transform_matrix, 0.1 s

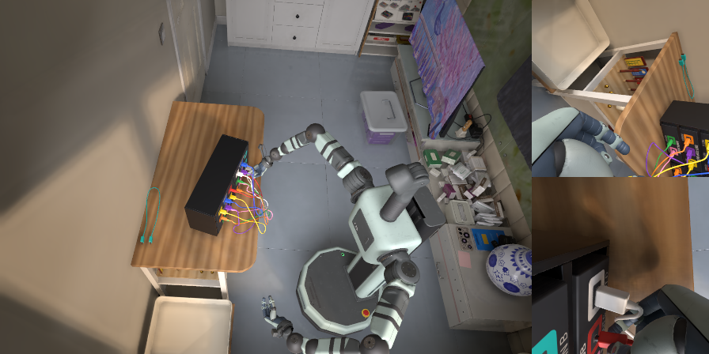R 477 -566 47, 97 20 -16, -14 -9 -99, 0, tips 5 35 101, 13 51 105, 6 38 53, -8 36 47. L 556 135 188, -1 -98 18, -50 16 85, 15, tips 12 -20 105, 13 -59 106, 6 -37 62, -8 -34 55. Base. Camera 733 476 1658, -18 -52 -83, -97 25 5
right matrix: 0.207 -0.142 0.968 0.477 -0.977 -0.090 0.195 -0.566 0.060 -0.986 -0.157 0.047; gripper: 0.000; thumb: 0.005 0.035 0.101; index: 0.013 0.051 0.105; middle: 0.006 0.038 0.053; ring: -0.008 0.036 0.047
left matrix: 0.868 -0.496 -0.008 0.556 0.080 0.156 -0.984 0.135 0.490 0.854 0.175 0.188; gripper: 0.015; thumb: 0.012 -0.020 0.105; index: 0.013 -0.059 0.106; middle: 0.006 -0.037 0.062; ring: -0.008 -0.034 0.055
base: 0.000 0.000 0.000

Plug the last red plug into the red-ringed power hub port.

right matrix: 0.208 -0.119 0.971 0.487 -0.976 -0.096 0.198 -0.565 0.070 -0.988 -0.137 0.053; thumb: 0.017 0.064 0.084; index: 0.021 0.014 0.082; ring: -0.008 0.036 0.048
left matrix: 0.869 -0.495 -0.008 0.557 0.081 0.158 -0.984 0.135 0.488 0.854 0.177 0.187; middle: 0.006 -0.037 0.063; ring: -0.008 -0.034 0.056
